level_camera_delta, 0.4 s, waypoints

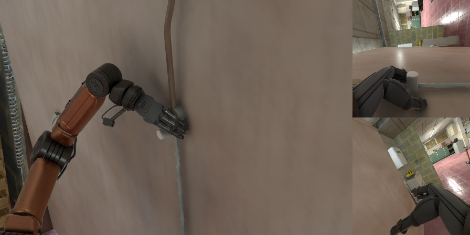R 37 894 504, 90 16 41, 41 2 -91, 81, tips 13 -10 103, 18 89 104, 3 90 105, -11 90 102. L 25 747 1168, 77 63 11, -38 32 87, 52, tips 14 -8 105, 18 -72 106, 4 -73 105, -7 -77 101. Camera 2106, 2 52 86, 100 -4 0

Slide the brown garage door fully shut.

R502500502500500500500 L536500533496497501491t499495500i500504500m500502500r496502501
